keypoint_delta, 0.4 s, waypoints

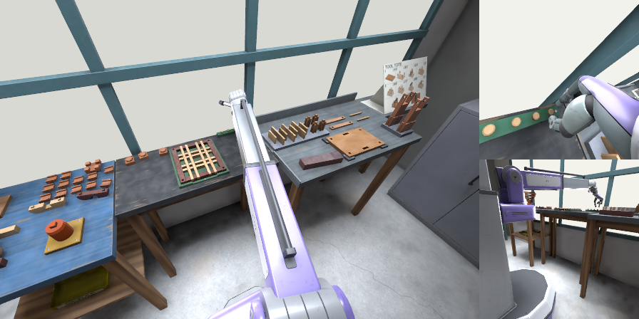R 2 603 949, -8 100 3, 36 0 93, 8, tips 15 28 122, 15 67 123, 7 36 87, -9 31 79, -18 32 70. Base. Camera 1487, 0 68 73, 100 0 0

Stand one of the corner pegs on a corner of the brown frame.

R489505503522501501516501485t502514495i502484497m500499497r501499497l501500498 B500500500
